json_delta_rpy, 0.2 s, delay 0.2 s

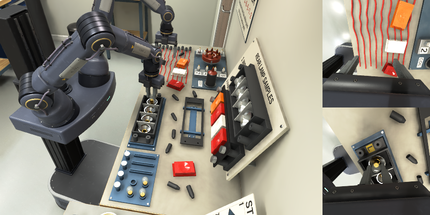R 383 118 80, 0 0 -100, 98 -18 -1, 23. L 351 437 129, 0 -1 -100, 100 5 0, 92. Base. Camera 681 -679 773, -22 71 -67, 95 31 2

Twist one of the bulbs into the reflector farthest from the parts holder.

{"right": {"position": {"x": 1.7, "y": -1.0, "z": -3.9}, "grip": 0.17}}
